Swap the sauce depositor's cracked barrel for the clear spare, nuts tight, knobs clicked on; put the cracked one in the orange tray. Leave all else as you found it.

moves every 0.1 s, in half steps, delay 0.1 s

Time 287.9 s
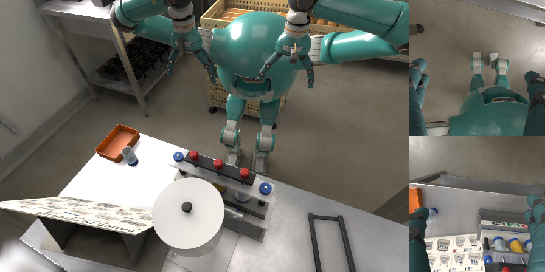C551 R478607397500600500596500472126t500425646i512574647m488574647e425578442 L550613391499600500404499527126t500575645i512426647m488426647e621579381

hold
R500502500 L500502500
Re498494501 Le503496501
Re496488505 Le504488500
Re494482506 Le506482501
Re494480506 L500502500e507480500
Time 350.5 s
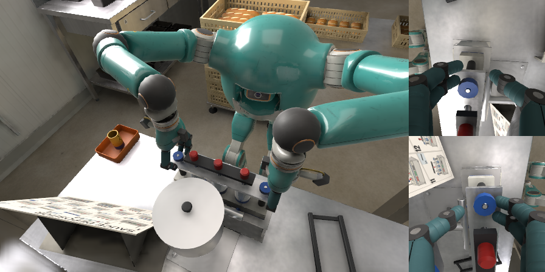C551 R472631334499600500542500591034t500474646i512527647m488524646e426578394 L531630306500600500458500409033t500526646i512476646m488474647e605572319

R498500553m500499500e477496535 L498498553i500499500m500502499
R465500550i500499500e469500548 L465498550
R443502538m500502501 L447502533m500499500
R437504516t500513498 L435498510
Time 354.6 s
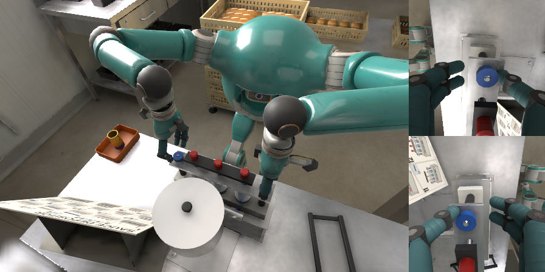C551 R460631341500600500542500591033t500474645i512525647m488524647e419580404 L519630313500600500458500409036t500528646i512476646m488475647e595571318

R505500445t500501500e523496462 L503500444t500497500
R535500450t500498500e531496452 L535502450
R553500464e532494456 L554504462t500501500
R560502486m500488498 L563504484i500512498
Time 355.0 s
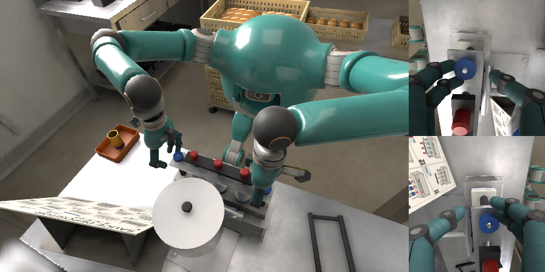C551 R464631333500600501542499591039t500475645i512527647m488535648e425579395 L524630306500600500458500409040t500525646i512471647m488465648e598573317

R556502510m500486498 L556506507i500506499m500511498
R531502535i500492499m500494499 L528502537i500501500m500508498
R499500555i500496499m500499500 L498498553m500502499
R465500550i500499500m500502500 L467498549e473486503
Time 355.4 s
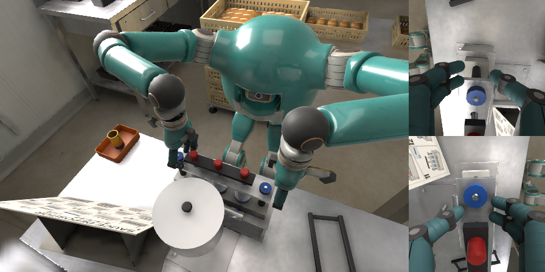C551 R472631338500600499542501591037t500470646i512525647m488523646e424578397 L531630311500600500458499409033t500526645i512476646m488476646e606572319

R443502538 L447500533m500499500e451486500
R437504516t500513498 L436500512e441494497
R446502489t500513498 L439500496t500491499e442502494
R472500463t500505499 L470500464t500490498e468508494
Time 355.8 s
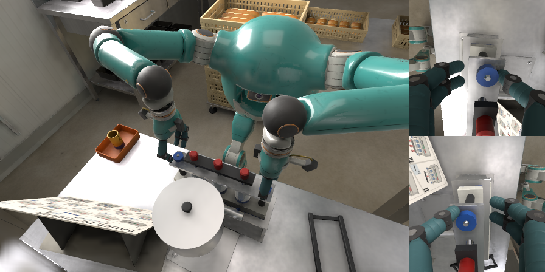C551 R461631342500600500542500591035t500473645i512525647m488525646e419580404 L521630314500600500458500409037t500530646i512475646m488476646e595571318

R504500446t500500501 L503502444t500497499e497510495
R532500449t500498501 L535502450
R553498464 L554502462t500501501i500509499
R563500487m500488499e525488472 L562504482t500501501i500512498m500503500
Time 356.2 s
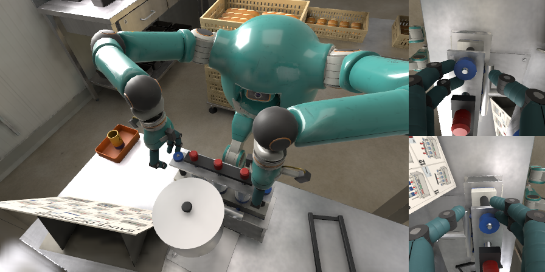C551 R464631333500600501542499591040t500474646i512527647m488535648e424580395 L524630306500600500458500409040t500525645i512471647m488465648e598572318

R556502510m500486498 L557506509i500506499m500511499
R531502535i500493499m500494499 L531502537i500501500m500508499
R499500555m500499500 L498498553
R465498550 L467498549m500501500
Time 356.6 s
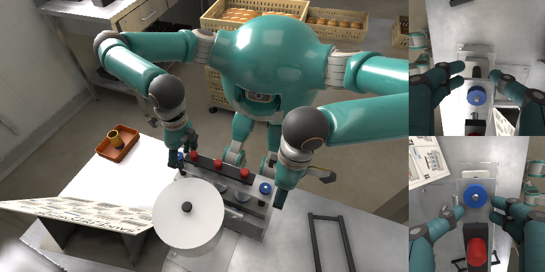C551 R472631338500600499542501591037t500470647i512525647m488523646e424578397 L531631311500600500458500409032t500526646i512476646m488476646e606572319

R443502538t500504499 L447500533i500499500m500499500
R437504516t500513498m500501500 L434498511e440490498
R444502490t500514497 L432500500t500495499
R469500463t500506499e510500482 L478500483t500491498
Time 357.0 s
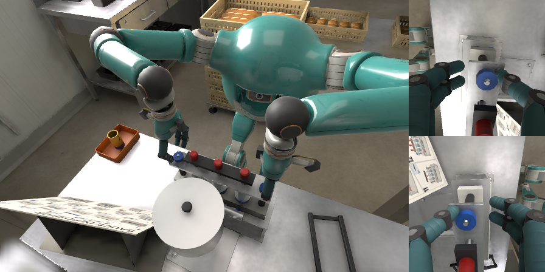C551 R460631341500600500542500591033t500474645i512525647m488524647e419580404 L519630313500600500458500409036t500528646i512475647m488476646e595570318

R504500446t500501500e523496462 L524502471500494500500t500497499
R536498449t500498501 L531502478501458502500t500499500
R554498466 L511500495501428502500t500501500
R565500487m500488498 L500500500500444500500
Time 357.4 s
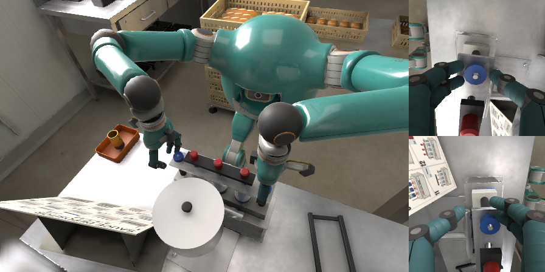C551 R464631333499600501541499591039t500475646i512526647m488536648e424580395 L523630310500600500485500401033t500525645i512475647m488475646e598570318

R555500508t500499500i500499500m500485498
R522498519i500494499m500492499 L503502498500496500500
R483500525500494500500m500498500
R474500514499458498500m500501501e483504522
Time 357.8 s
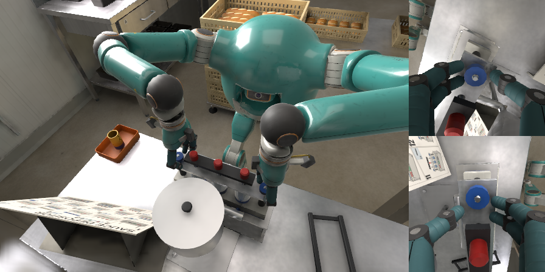C551 R470631335499600500541500591033t500474646i512526647m488523646e424579396 L524631309500600500495500400034t500526645i512475646m488475646e598570319

R487502499499426498500e495508503
R499500494500446500500m500502500e500508496
R501500497501480502500
hold
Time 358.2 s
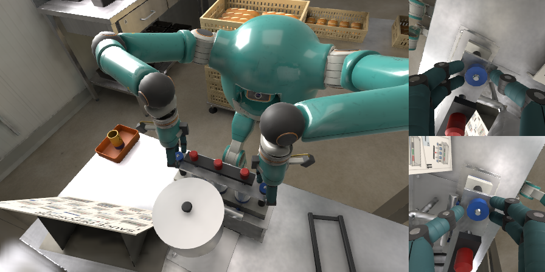C551 R468631336500600500505500600034t500474646i512525647m488525647e423581396 L523631310500600500495500400034t500526645i512475646m488475646e598570319

R498500501500500500500
R500500500
Rt500505500i500495500m500496500 Lt500496500i500504500m500504500
Rm500495500 L499500498t500495500i500505500
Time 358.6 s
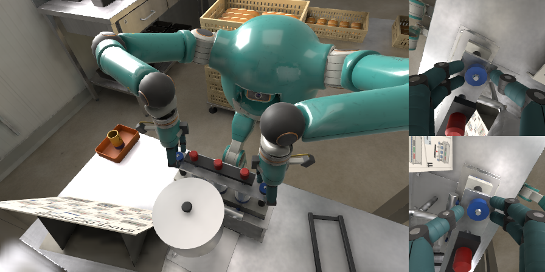C551 R467631336500600500505500600033t500474646i512524647m488525647e423581396 L523631310500600500495500400033t500526645i512476646m488476646e598570319

Rt500505500i500494500 L499498498m500504500
Rt500505500i500494500m500495500 Lt500495500i500505500m500504500
Rt500505500i500498500m500495500 L500500500t500495500i500505500m500504500
Rt500501500i500500499m500495500 L500502500i500501500m500505500
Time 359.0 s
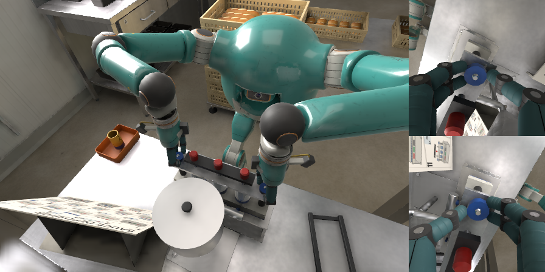C551 R467631336500600500505500600023t500480646i512520647m488519647e423581396 L523631309500600500495500400023t500520646i512480647m488480647e598570319

R500502500500504500500t500502499i500497499m500499500 L500502500500506500500t500495498i500504498m500504499
R500502500500530500500t500513495i500488496m500491497 L499502498500532500500t500483493i500514495m500512496
R497502499500560500500t500524489i500480493m500483493 L497502499500558500500t500473486i500522491m500521491
R497500499500572500500e503486505 L498502501500572500500t500470484i500525489m500523490e498506497
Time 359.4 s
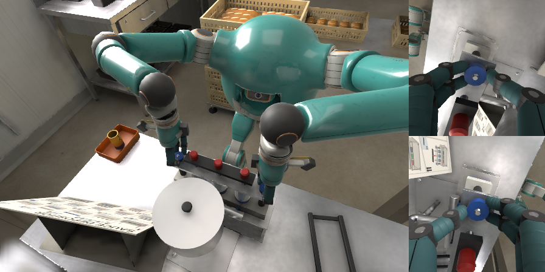C551 R467632336500600500534500594020t500481645i512518646m488518647e423580396 L523631309500600500466500406020t500518645i512481646m488482646e598572318

R498500501500574500500t500525488i500480492m500481492 L498500501500574500500i500526489m500523490
R498500501500574500500t500528486i500477491m500479491 L498500501500574500500
R498500501502570499500t500530484i500475490m500477490 L500500500500570500500m500521491
R498500501502546499500 L503500498500544500500
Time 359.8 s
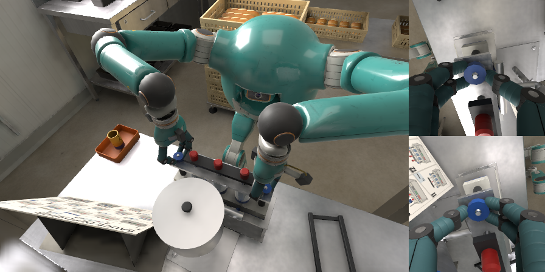C551 R467632336500600500572500569019t500481645i512518646m488518646e424578397 L522631310500600500427500431018t500518644i512480646m488484646e597574317

L502500496500518500500
Ri500475489
R501500502
Rt500523489i500481493m500482493 Lt500478490i500521492m500514494
Rt500508497i500493498m500494498 Lt500492497i500507498m500505498
Rt500499500i500501500m500501500 L502502496t500501500i500499500m500499500
R501502502t500498500i500502500m500502500 Lt500502500i500498500m500498500
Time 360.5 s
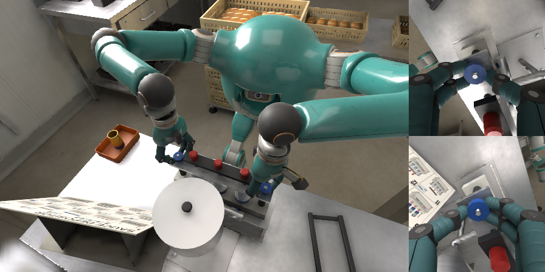C551 R467632336500600500577500564021t500480645i512518647m488518646e424578397 L522631310500600501422500437020t500518644i512479647m488484646e597574317

R500498500t500498500i500504500m500503500 L502498496t500503500i500497500m500497500
R500474500t500497500i500505500m500504500e505484504 L502476496t500504500i500497500m500496500
R499446503t500488500i500514500m500513500e510470508 L503446498498498501500t500514500i500489500m500485500
R498420520498498501500t500482500i500517500m500518500 L517420508498496501500t500517501i500485500m500478500
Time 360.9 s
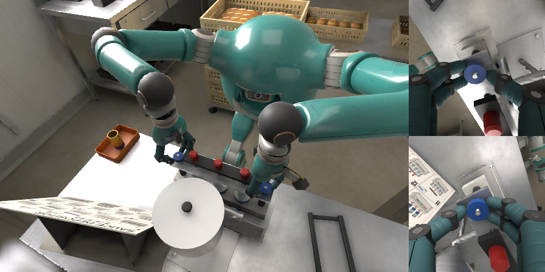C551 R467628336500600500577500563028t500477645i512522647m488522647e425575398 L522627310500600500422500437028t500522645i512476647m488479646e598572318

R495412541500492500500t500485500m500515500 L535410523500492500500m500483501
R491428572500484500500t500492500 L562428542500484500500m500491500e555466527
R487456600500476500500i500503500m500503500 L584456556502476499500t500503500i500497500e580476530
R486472613501474502500 L596472563502474499500e590488531
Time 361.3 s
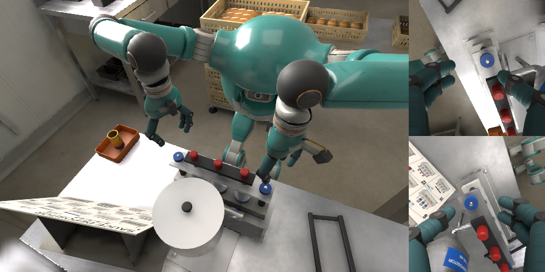C551 R465612347500600500572500569059t500461646i512538647m488538647e421571409 L533611316499600500428499431059t500538646i512462647m488462647e609566323

R485478608501476502500 L592476560502474499500t500501500
R488484590502480499500 L576482549502478499500
R492488566502484499500 L556488536501484497500
R495494534 L529494520
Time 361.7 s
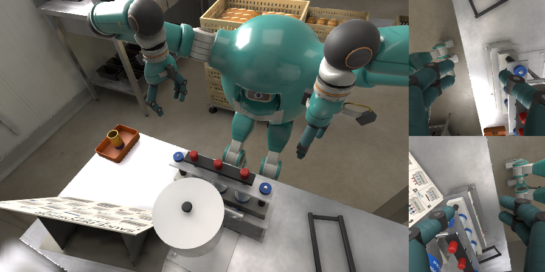C551 R463607369500600499560501580060t500461646i512538647m488538647e415571424 L551606328499600500441499419060t500539646i512462647m488462646e625566329

L510500505
hold
hold
hold
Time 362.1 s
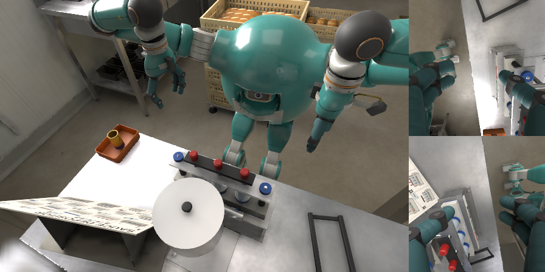C551 R462607371500600500558500582060t500461646i512538647m488538647e415571425 L553606329500600500442500418060t500539646i512462647m488462646e626566329

hold
R500500500
L500500500
hold
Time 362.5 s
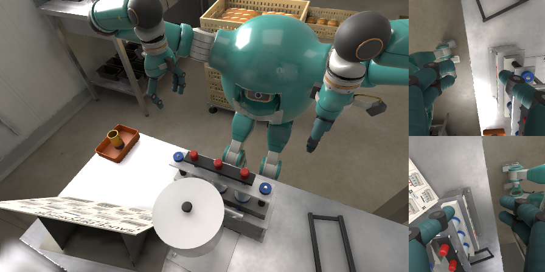C551 R462607371500600500558500582060t500461646i512538647m488538647e415571425 L553606329500600500442500418060t500539646i512462647m488462646e626566329

hold
hold
hold
hold
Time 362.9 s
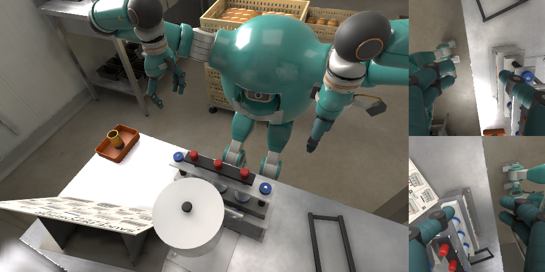C551 R462607371500600500558500582060t500461646i512538647m488538647e415571425 L553606329500600500442500418060t500539646i512462647m488462646e626566329

done
